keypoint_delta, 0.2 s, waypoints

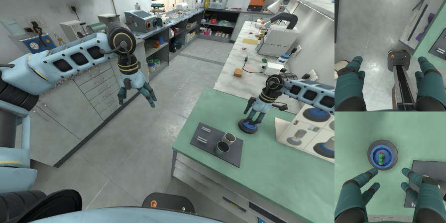R 440 474 365, 0 100 -1, -44 -1 -90, 48, tips 19 -33 131, 19 32 131, -19 32 131, -19 -32 131. L -121 319 336, 0 100 0, 99 0 -12, 112, tips 19 66 131, 19 -66 131, -19 -66 131, -19 66 131. Base. Camera 577, 0 76 65, 100 0 0

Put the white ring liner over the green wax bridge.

R472494478488500509511500491t500499500i500501500m500501500r500499500 L500500500500500500500500500 B500500500
